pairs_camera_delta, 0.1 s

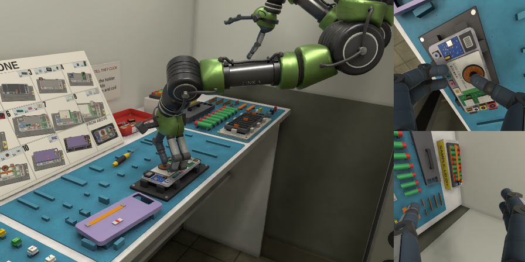R 157 -340 1285, -70 44 56, -52 -86 1, 126, tips 0 -75 146, 12 74 147, -12 74 147. L -67 88 848, -2 96 29, -53 -26 81, 31, tips 0 24 129, 12 -24 131, -12 -24 131. Base. Camera 425, 6 -93 -35

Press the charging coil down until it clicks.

R: position x=+0 y=+0 z=+0 rotation rx=-0.1 ry=+0.0 rz=+0.0 thumb thumb_x=+0 thumb_y=-1 thumb_z=+0 index index_x=+0 index_y=+0 index_z=+0 middle middle_x=+0 middle_y=+0 middle_z=+0 | L: position x=+0 y=+12 z=+2 rotation rx=-0.6 ry=+0.1 rz=-0.2 grip=+1 thumb thumb_x=+0 thumb_y=+0 thumb_z=+0 index index_x=+0 index_y=+0 index_z=+0 middle middle_x=+0 middle_y=-1 middle_z=+0 | base forward=+0 left=+0 turn_left=+0.0
